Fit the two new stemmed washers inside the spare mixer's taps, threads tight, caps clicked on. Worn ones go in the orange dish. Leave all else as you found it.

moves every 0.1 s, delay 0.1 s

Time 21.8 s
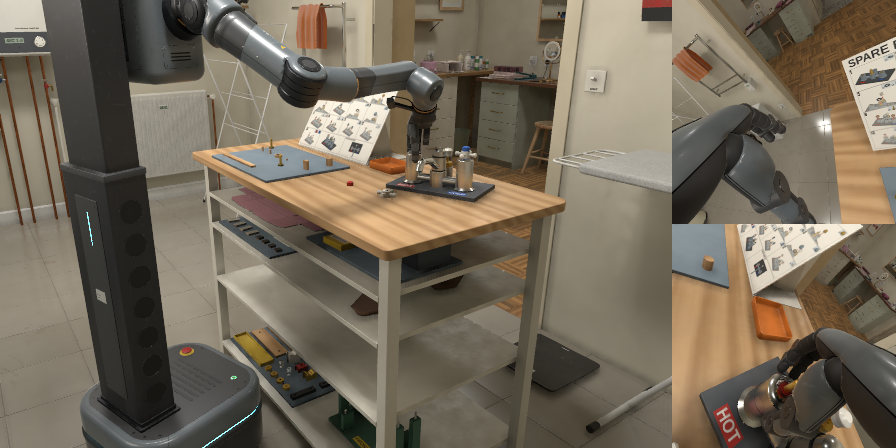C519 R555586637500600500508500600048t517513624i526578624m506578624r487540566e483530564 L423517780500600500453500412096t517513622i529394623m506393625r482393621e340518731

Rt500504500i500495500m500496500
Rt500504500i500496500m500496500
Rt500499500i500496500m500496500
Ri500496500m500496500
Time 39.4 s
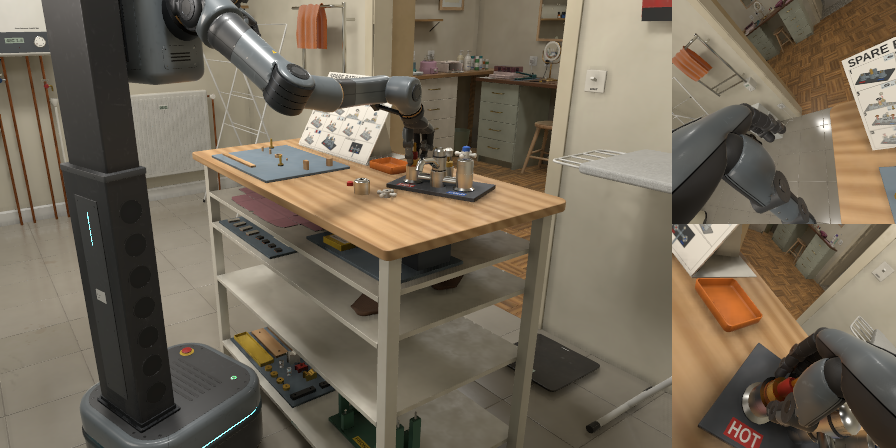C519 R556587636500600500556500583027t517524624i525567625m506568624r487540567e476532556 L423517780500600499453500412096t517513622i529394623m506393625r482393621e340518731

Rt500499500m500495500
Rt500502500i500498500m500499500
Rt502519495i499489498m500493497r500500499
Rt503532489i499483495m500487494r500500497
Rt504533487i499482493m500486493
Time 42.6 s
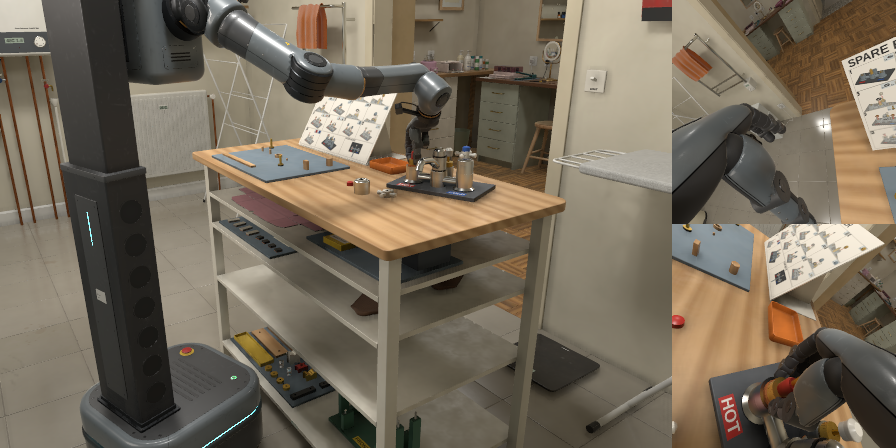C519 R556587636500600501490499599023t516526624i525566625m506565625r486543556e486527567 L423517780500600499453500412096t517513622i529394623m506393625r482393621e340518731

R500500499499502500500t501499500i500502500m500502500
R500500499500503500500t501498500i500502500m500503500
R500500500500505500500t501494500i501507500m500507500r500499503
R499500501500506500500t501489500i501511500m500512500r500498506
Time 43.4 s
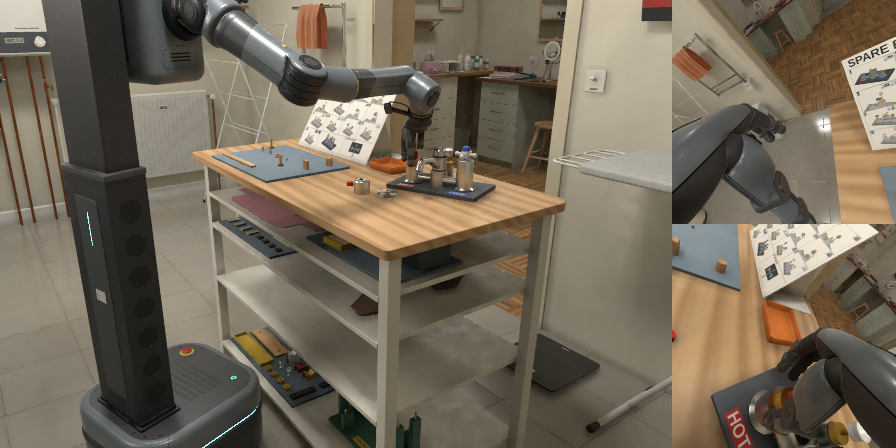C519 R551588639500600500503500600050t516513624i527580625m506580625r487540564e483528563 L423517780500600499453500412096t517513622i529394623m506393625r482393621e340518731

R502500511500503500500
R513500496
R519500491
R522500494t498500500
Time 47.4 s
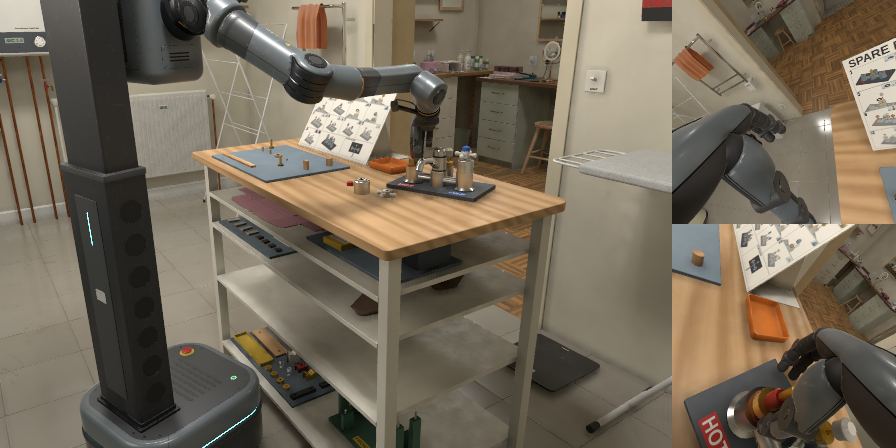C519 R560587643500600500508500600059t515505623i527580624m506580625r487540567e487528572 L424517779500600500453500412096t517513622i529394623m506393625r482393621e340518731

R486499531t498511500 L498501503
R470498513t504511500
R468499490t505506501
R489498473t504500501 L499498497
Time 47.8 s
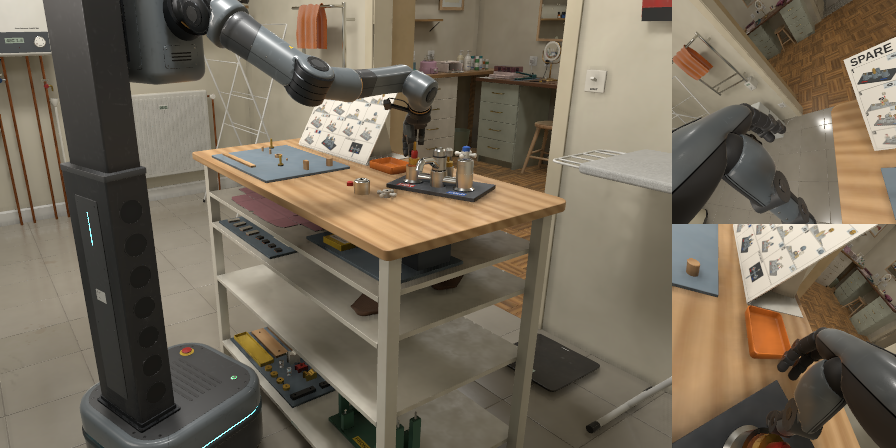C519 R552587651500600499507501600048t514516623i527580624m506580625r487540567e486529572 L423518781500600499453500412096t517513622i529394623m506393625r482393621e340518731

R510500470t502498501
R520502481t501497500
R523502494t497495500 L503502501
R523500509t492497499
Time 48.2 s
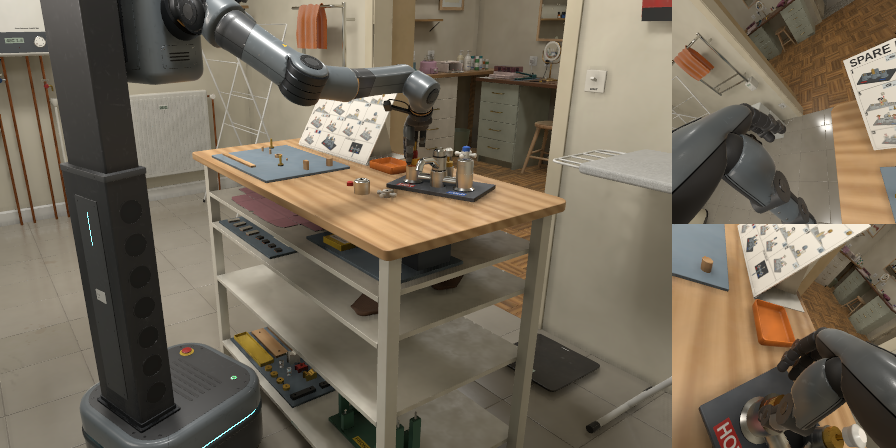C519 R555587641500600500508500600052t523512624i527580624m506580625r487540567e484528565 L422517780501600500453500412096t517513622i529394623m506393625r482393621e340518731

R515500522t493503499 L502501501
R502500532t495507500
R486500530t499510500
R470499514t504511501 L496500502
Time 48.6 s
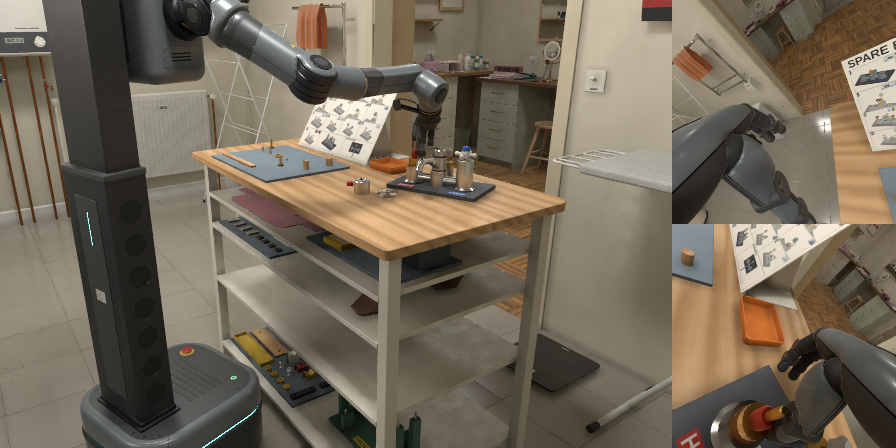C519 R559587650500600500507500600053t510510623i527580624m506580625r487540567e488529574 L424517780500600500453500412096t517513622i529394623m506393625r482393621e340518731

R468499492t506507500
R488498473t504501500 L498498497
R509499470t502498500
R520501482
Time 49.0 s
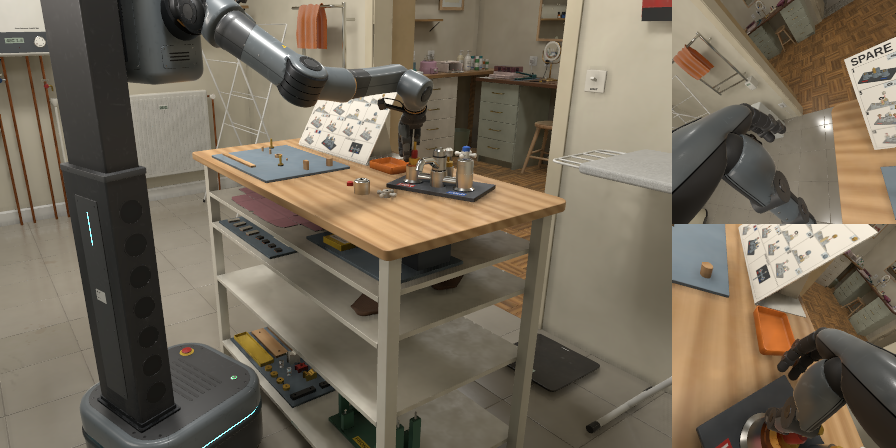C519 R551586644500600500507500600046t517517623i527580624m506580625r487540567e484529565 L422517780501600500453500412096t517513622i529394623m506393625r482393621e340518731

R523502495t497495500 L504502502
R523501509t493498500 L503502502
R514500523t494503500 L501501501
R502499532t496507500
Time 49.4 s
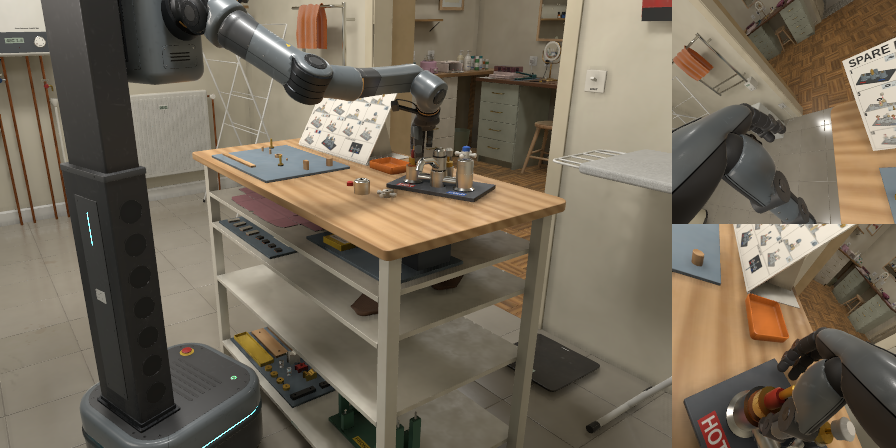C519 R560587642500600500508500600058t516506623i527580624m506580625r487540567e486528569 L423517780500600500453500412096t517513622i529394623m506393625r482393621e340518731

R487499529t500510500
R470499514t505511501e492503483 L497500502
R468500493t506507501
R488499474t504501500 L498498498
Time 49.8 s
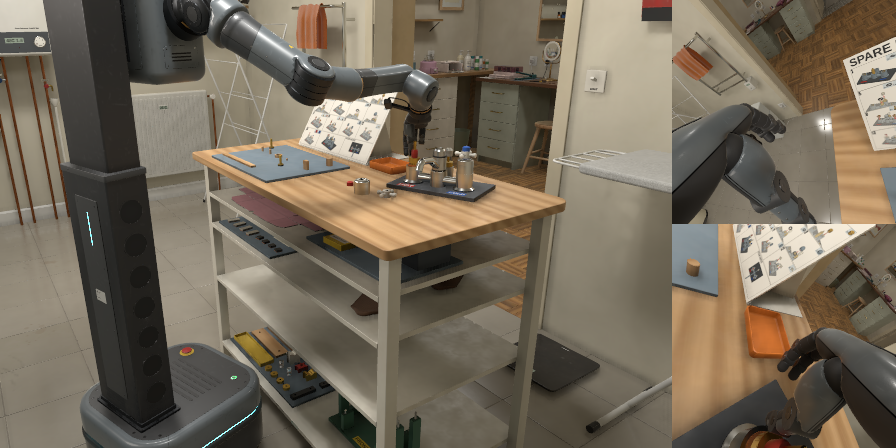C519 R552587651500600499507501600048t514515623i527580624m506580625r487540567e486529571 L423518781500600499453500412096t517513622i529394623m506393625r482393621e340518731

R509499470t502498500
R519501482t501497500
R523501495t497495500 L503501501
R523500509t492497500
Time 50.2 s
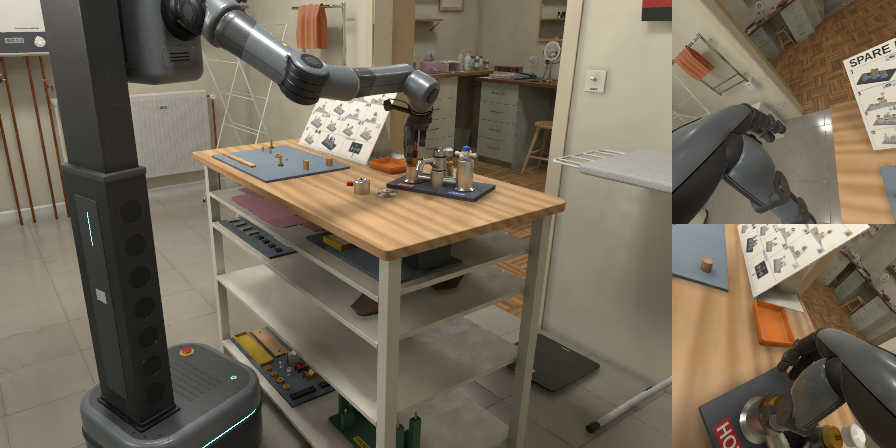C519 R555586641500600500508500600051t523512624i527580624m506580625r487540567e484528565 L422517780501600500453500412096t517513622i529394623m506393625r482393621e340518731

R515500522t492503499
R502500532t495507500 L501501501
R486500530t499510500
R470499514t504511500 L496501502
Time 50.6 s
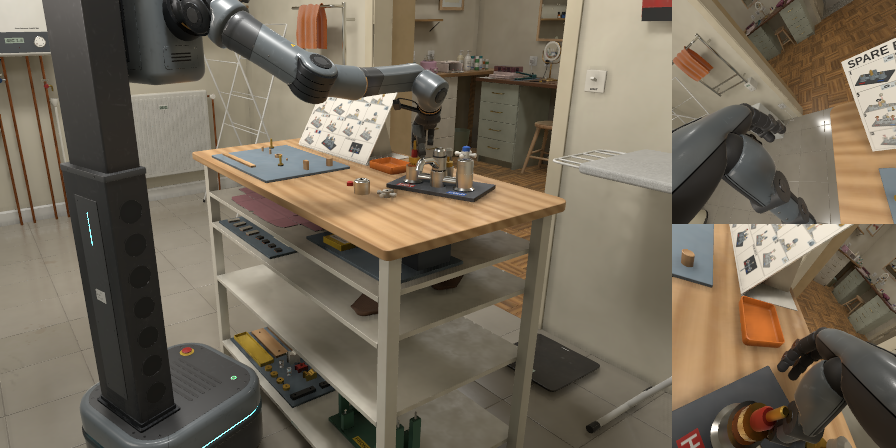C519 R560587649500600500507500600056t509507623i527580624m506580625r487540567e488528573 L424517780500600500453500412096t517513622i529394623m506393625r482393621e340518731

R468499493t507508500
R488497474t504501500 L498498498
R509499470t503498501
R520502481
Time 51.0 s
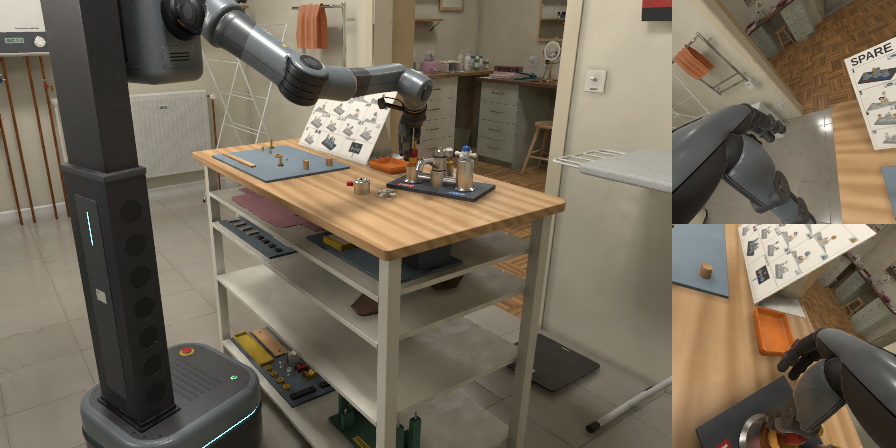C519 R551586644501600500507500600046t517517623i527580624m506580625r487540567e484529565 L422517780501600500453500412096t517513622i529394623m506393625r482393621e340518731

R524502495t498495500 L504501501
R522501510t493497500
R513501523500500500500t495504500 L501501501
R500500531t498506500 L499501501
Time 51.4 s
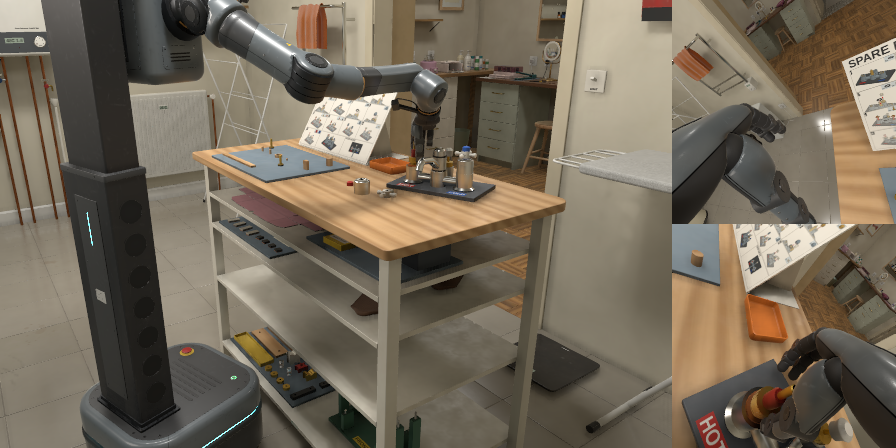C519 R560586643500600500508500600056t515507623i527580624m506580625r487540567e486527569 L424517780500600500453500412096t517513622i529394623m506393625r482393621e340518731

R486500529t502508500
R471499512t505507500 L497500501
R470499490t504504500
R490499474t502500500
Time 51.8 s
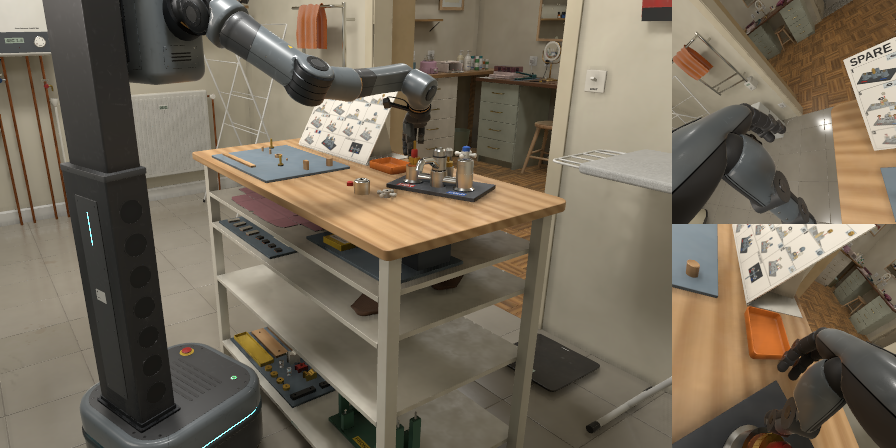C519 R552586651500600499507501600049t515515623i527580624m506580625r487540567e486529571 L423518781500600499453500412096t517513622i529394623m506393625r482393621e340518731

R509500471
R519501482t500498500
R522501496t498498500
R520500507t497501500
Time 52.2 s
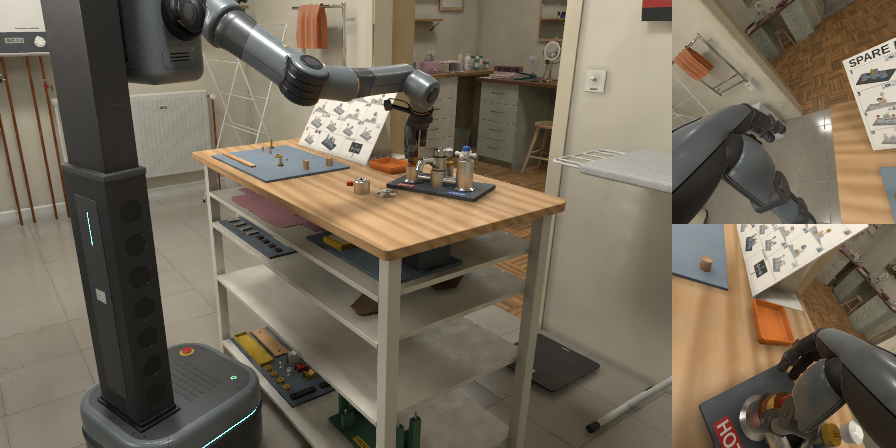C519 R555586640500600500508500600053t519511623i527580624m506580625r487540567e484528565 L423517779500600500453500412096t517513622i529394623m506393625r482393621e340518731

R515500509t497504500
R511500501t499506500
R502499491
R486499484t501502500e492497476
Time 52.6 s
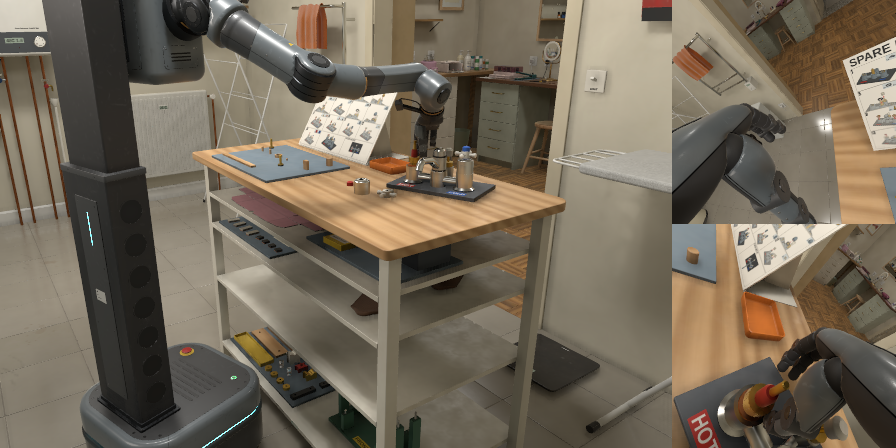C519 R561586641500600500508500600050t515513623i527580624m506580625r487540567e487527571 L423518780500600500453500412096t517513622i529394623m506393625r482393621e340518731

R477500484t501500500
R484499491
Rt501499500
R501500501
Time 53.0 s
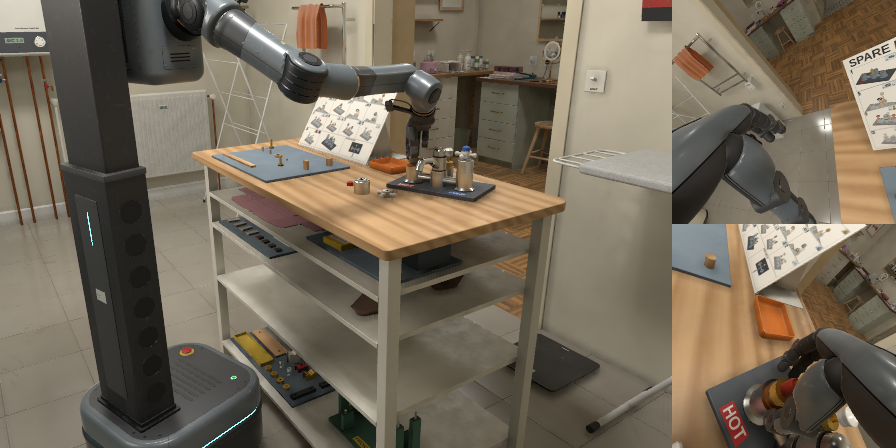C519 R555586636500600500508500600049t516514623i527580624m506580625r487540567e484526562 L423517779500600500453500412096t517513622i529394623m506393625r482393621e340518731

hold
hold
hold
R501501498
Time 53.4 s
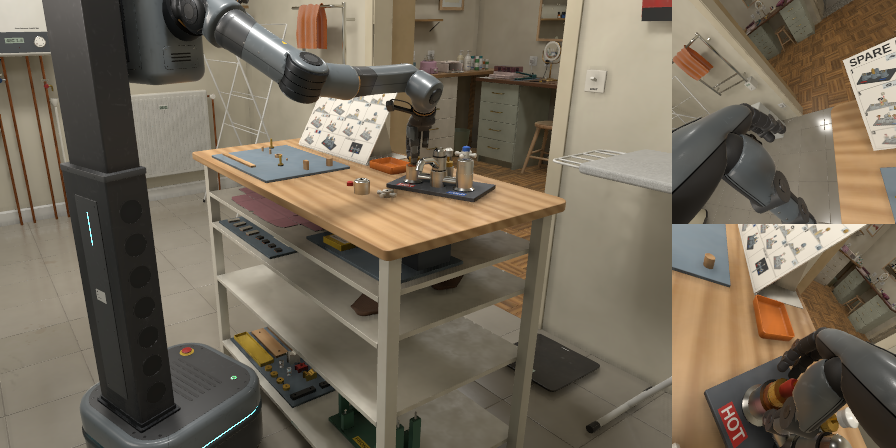C519 R555586636500600500508500600050t517513623i527580624m506580625r487540567e484526562 L423517780500600500453500412096t517513622i529394623m506393625r482393621e340518731

hold
hold
hold
hold
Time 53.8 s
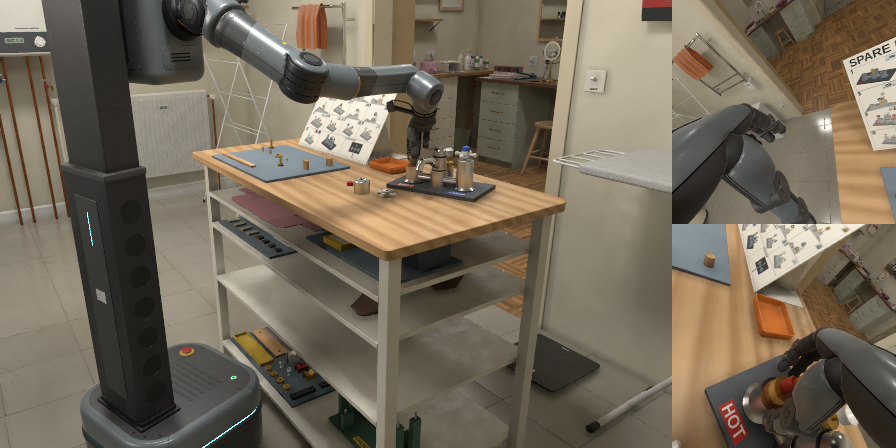C519 R555587636500600500508500600050t517513623i527580624m506580625r487540567e484527562 L423517780500600500453500412096t517513622i529394623m506393625r482393621e340518731

Rt500501500i500499500m500498499
Rt500507500i499494500m500493499
Rt500512500i499488500m500488500
Rt500511500i499489500m500488500
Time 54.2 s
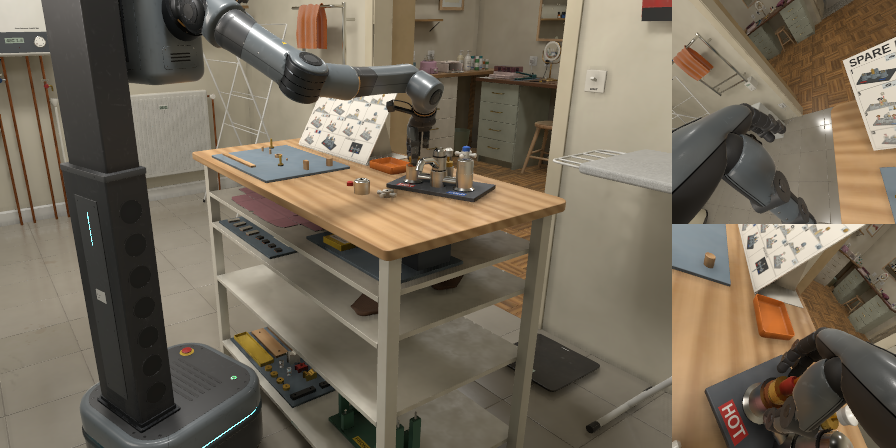C519 R555586636500600500508500600042t517517623i526576624m506576624r487540567e484527562 L423517780500600500453500412096t517513622i529394623m506393625r482393621e340518731

Rt500510500i499489500m500489500
Rt500508500i500496500m500495500
Rt500499500i500501500m500499500
Rt500504498i500499499m500498498r500500499
Rt501509498i500495499m500495498r500500497
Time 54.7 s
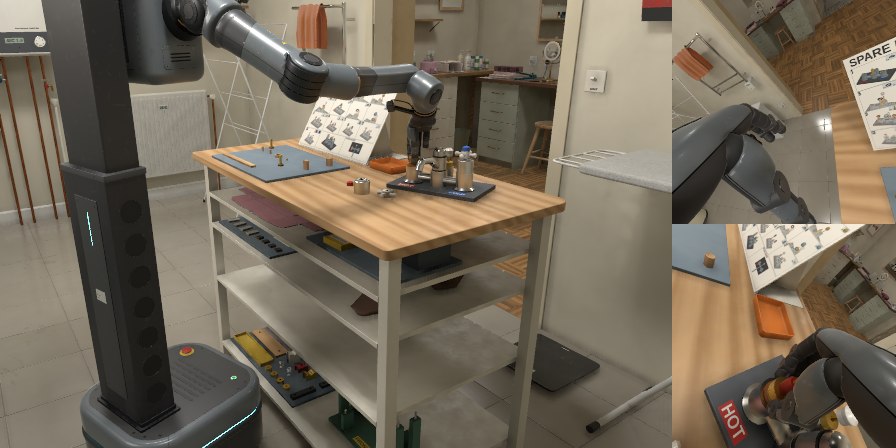C519 R555586636500600500508500600025t517525624i525567625m506566625r487540567e484527562 L423517780500600500453500412096t517513622i529394623m506393625r482393621e340518731

Rt501512497i499494499m500494498
Rm500494498r500500497
Rt501513497i499493499m500493498r500500497
Rr500500497
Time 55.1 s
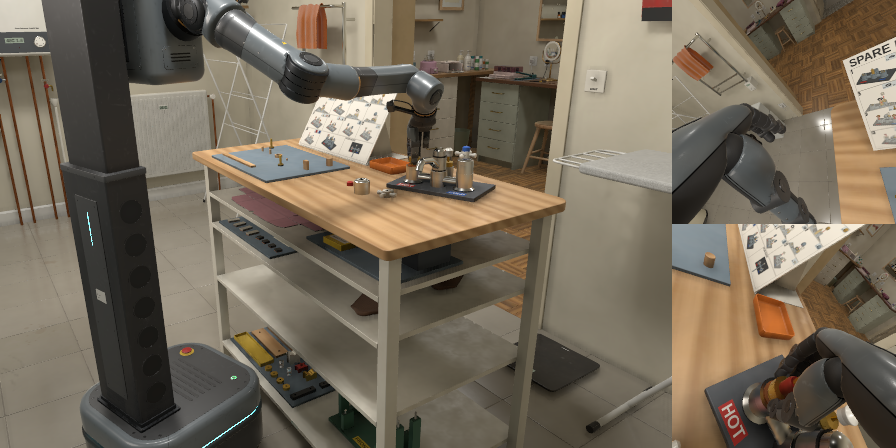C519 R555586636500600500508500600023t517526623i525566625m506565624r487540564e484527562 L423517780500600500453500412096t517513622i529394623m506393625r482393621e340518731

Rr500500497
R500500500r500500497
hold
Rr500501498
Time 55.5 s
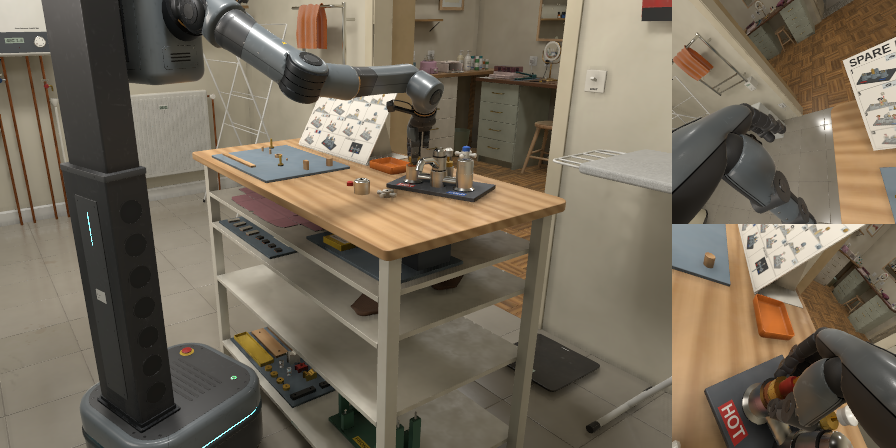C519 R555586636500600500508500600023t517526623i525566625m506565625r487540560e484527562 L423517780500600500453500412096t517513622i529394623m506393625r482393621e340518731

hold
R500500501
Rr500501499
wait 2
R500491500
R500480500
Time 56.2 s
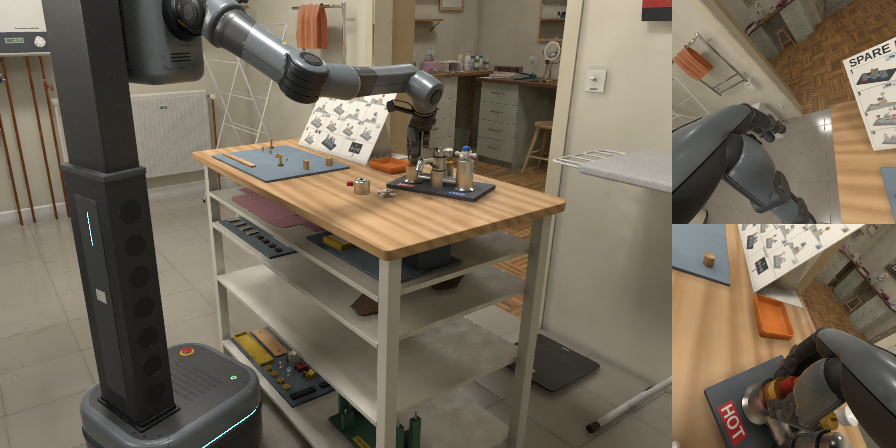C519 R555586636500600500508500600023t517526623i525566625m506565625r487542557e484527562 L423517780500600500453500412096t517513622i529394623m506393625r482393621e340518731

R499472501
R494472501
R478488503
R461507505
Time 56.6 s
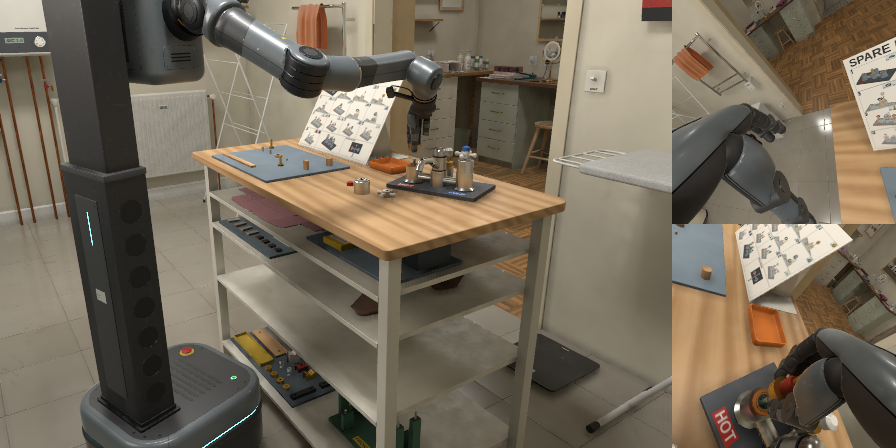C519 R554576637500600500508500600023t517526623i525566625m506565625r487542557e484523559 L423517780500600500453500412096t517513622i529394623m506393625r482393621e340518731

R453519506
R455524506
R467531505
R481536503
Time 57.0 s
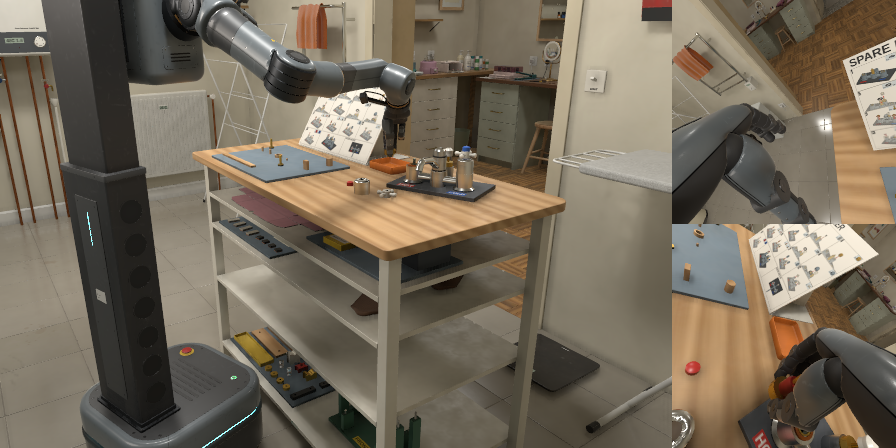C519 R536583639500600500508500600023t517526623i525566625m506565625r487542557e476526550 L423517780500600500453500412096t517513622i529394623m506393625r482393621e340518731

R492537501 L501500500
R498533500
R499525500
R499515500
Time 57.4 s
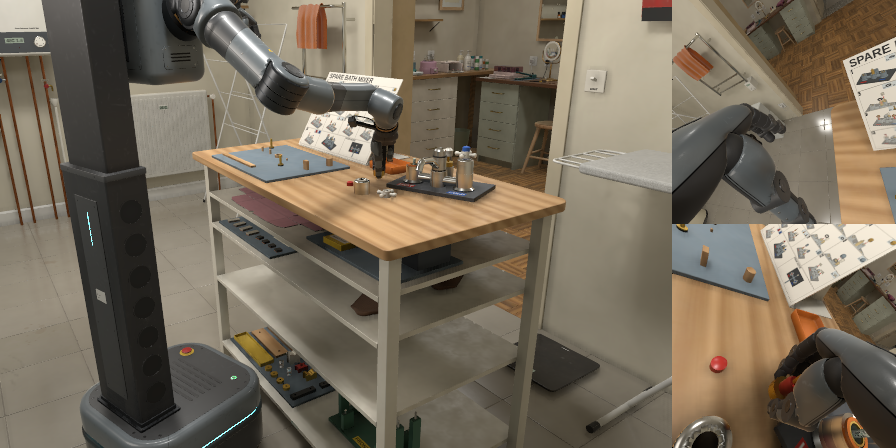C519 R531599640500600500508500600023t517526623i525566625m506565625r487542557e473531552 L423517780500600500453500412096t517513622i529394623m506393625r482393621e340518731

R500506500
R500502500
hold
hold
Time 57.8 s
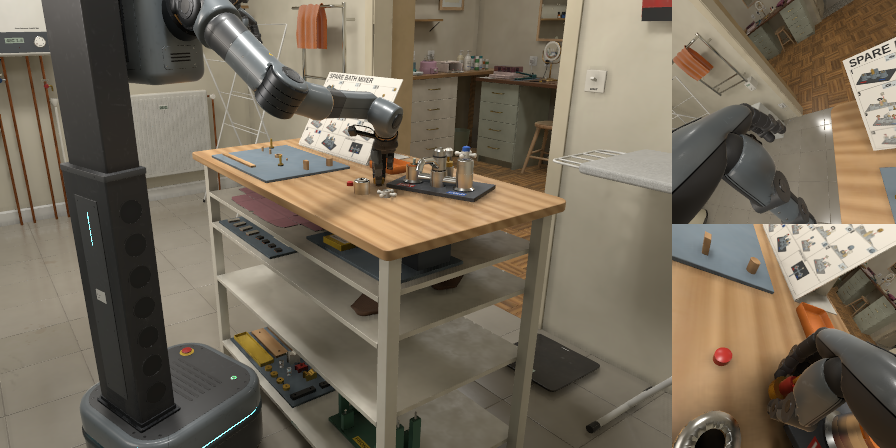C519 R531603640500600500508500600023t517526623i525566625m506565625r487542557e472533553 L423517780500600500453500412096t517513622i529394623m506393625r482393621e340518731

Rt501509498i500495498m500495498
R499501500t500503499i500498499m500498499
Rt500499500i500501500m500501500
Rt500499500i500502500m500502500
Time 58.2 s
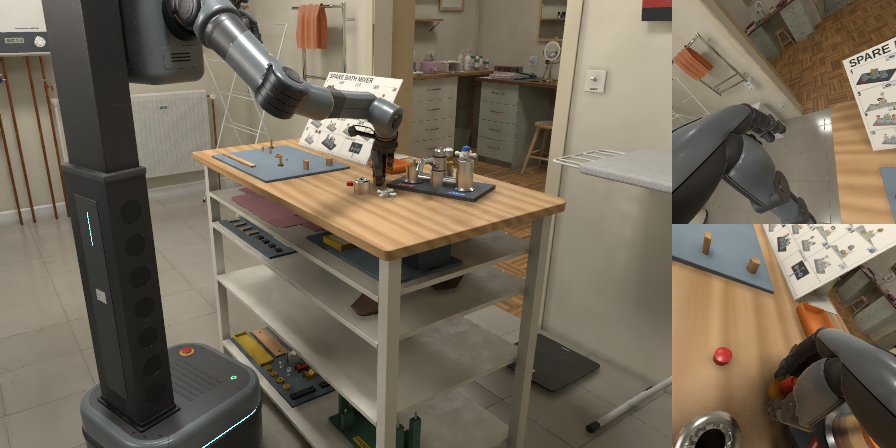C519 R531603640500600500508500600024t516525623i525566625m506565625r487542557e472533553 L423517780500600500453500412096t517513622i529394623m506393625r482393621e340518731

R500500499t500499500i500502500m500502500
R500498499t500498500i500503500m500503500
R500490500t500495500i501507500m500507500r500499501
R500481500t500491500i501510500m500511500r500499505
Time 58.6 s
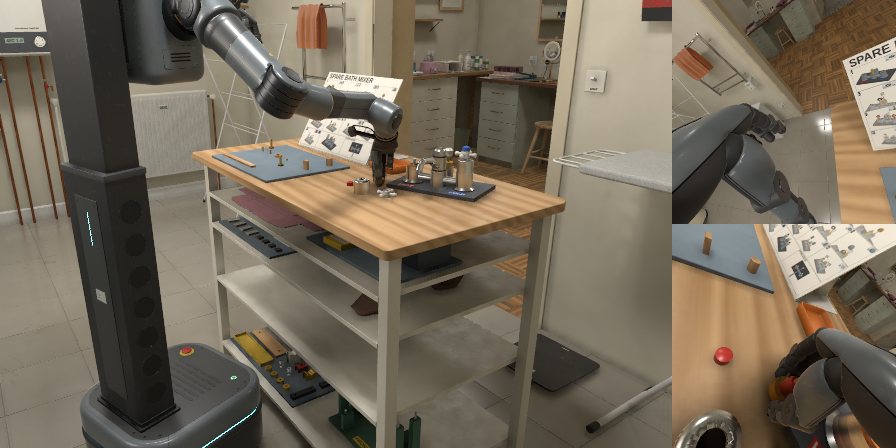C519 R531603640500600500508500600028t516524623i525568625m506568625r487542557e472533553 L423517780500600500453500412096t517513622i529394623m506393625r482393621e340518731

R500472500t500494500m500508500r500498506
R502464500i500504500r500499506
R505462500r500500505
R512464498
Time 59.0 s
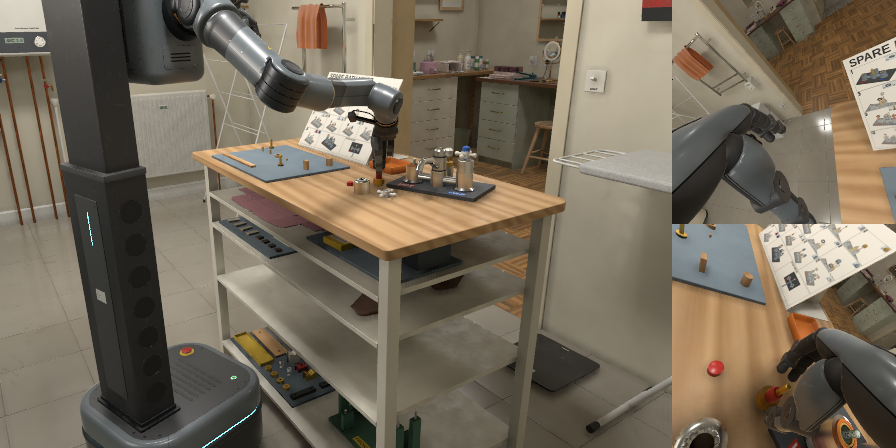C519 R531591640500600500508500600045t516516623i526578625m506578625r487540563e473529550 L423517780500600500453500412096t517513622i529394623m506393625r482393621e340518731

R527473495r500500502
R541482493
R546489492
R543494492
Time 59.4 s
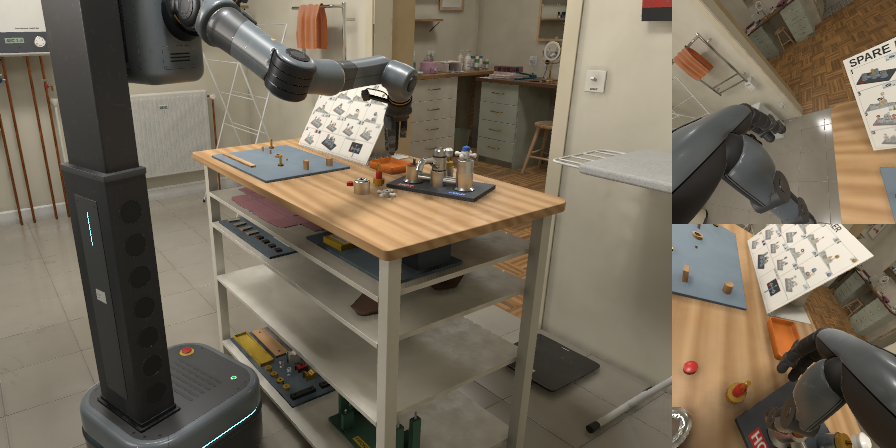C519 R542579638500600500508500600045t516516623i526578625m506578625r487540566e479524552 L423517780500600500453500412096t517513622i529394623m506393625r482393621e340518731

R528504495
R512512498
R502510499
hold
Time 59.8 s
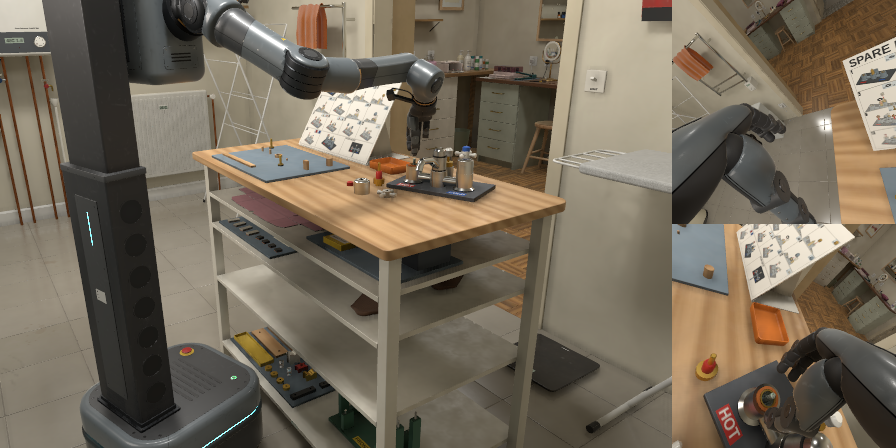C519 R555580635499600500508500600045t516516623i526578625m506578625r487540566e484524560 L423517780500600500453500412096t517513622i529394623m506393625r482393621e340518731

hold
hold
R501506501t501503500i500497500m500497500
R501511501t501505500i500495500m500495500
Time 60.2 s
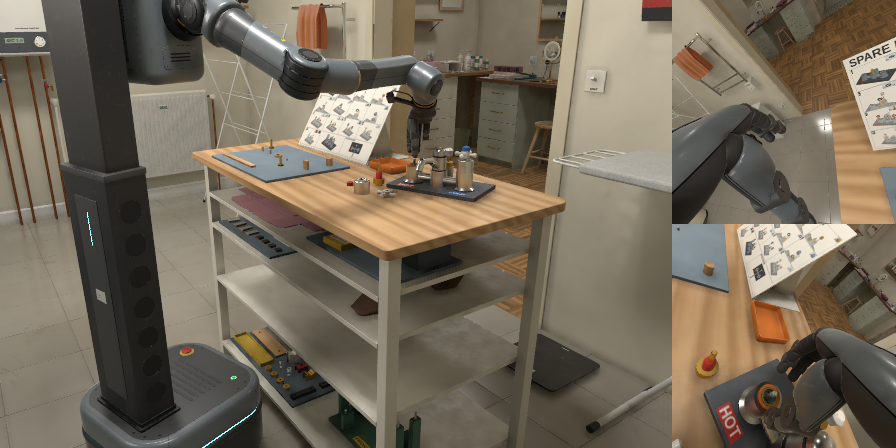C519 R555581635500600500508500600045t516516623i526578625m506578625r487540566e484525560 L423517780500600500453500412096t517513622i529394623m506393625r482393621e340518731

R500513501i500495500m500495500
R500511501t500504500i500495500m500495500
R500506500t500504500i500495500m500495500
R500502500i500495500m500495500
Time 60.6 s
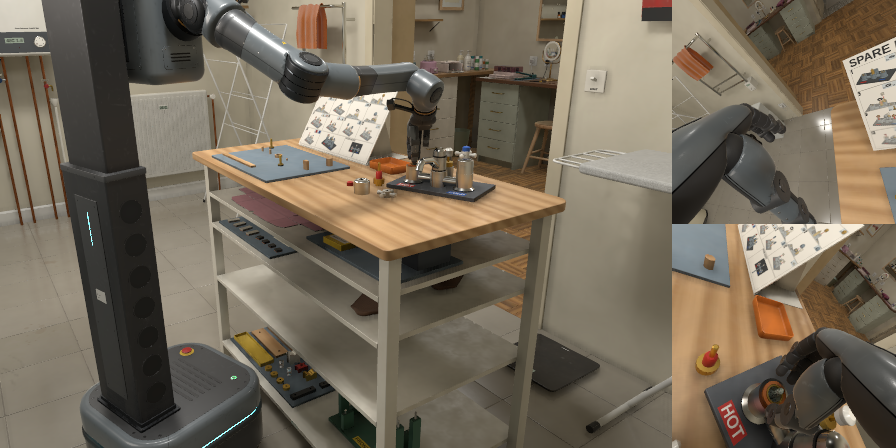C519 R555586636500600500508500600035t517521623i526572625m506572625r487540566e484527562 L423517780500600500453500412096t517513622i529394623m506393625r482393621e340518731

R500500500t500504500i500495500m500495500
Rt500504500i500495500m500495500
Rt500504500i499495500m500494500
Rt500504500i499495500m500494500
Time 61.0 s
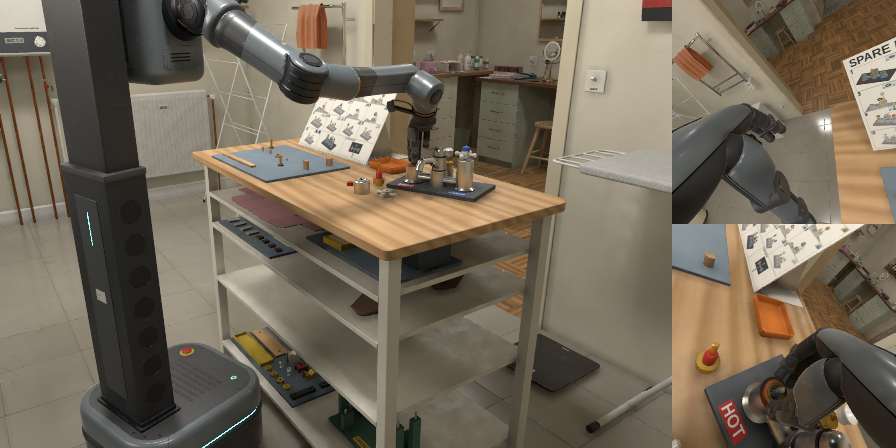C519 R555586636500600500508500600024t517525624i525566625m506566625r487540566e484527562 L423517780500600500453500412096t517513622i529394623m506393625r482393621e340518731

Rt500504500i499495500m500494500
Rt500504500i499494500m500494500
Rt500504500i499494500m500494500
Rt500505500i499494500m500494500
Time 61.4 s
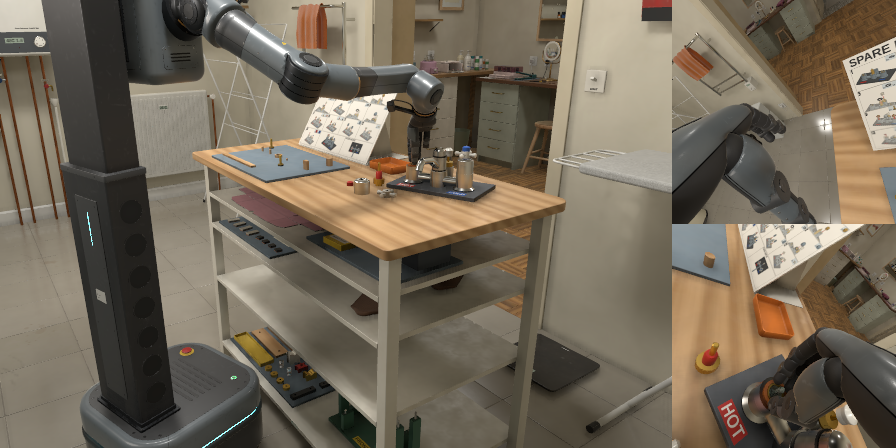C519 R555586636500600500508500600013t517530624i525560625m506558625r487540566e484527562 L423517780500600500453500412096t517513622i529394623m506393625r482393621e340518731

Rt500505500i499494500m500495500
Rt500505500
Rt500505500
Rt500502499i500497499m500498499
